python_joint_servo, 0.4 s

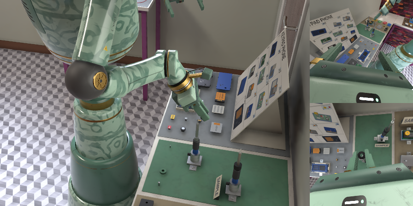R joints -41 31 -9 124 5 -69 -98, 223 -346 204, 50 -26 -83, -46 -89 0, 21. L joints 27 23 -26 67 129 -102 111, 428 120 306, -14 -90 -41, -97 21 -13, 110. Torso joints 659. Base. Camera -324 -1105 952, 36 71 -61, 89 -45 0
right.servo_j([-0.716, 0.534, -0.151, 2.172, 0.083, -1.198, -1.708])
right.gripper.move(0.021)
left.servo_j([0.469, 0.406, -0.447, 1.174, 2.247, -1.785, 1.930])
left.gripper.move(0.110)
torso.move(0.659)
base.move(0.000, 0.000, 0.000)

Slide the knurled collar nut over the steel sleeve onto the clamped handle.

right.servo_j([-0.756, 0.509, -0.163, 2.189, 0.026, -1.186, -1.694])
right.gripper.move(0.013)
left.servo_j([0.469, 0.407, -0.447, 1.175, 2.247, -1.784, 1.930])
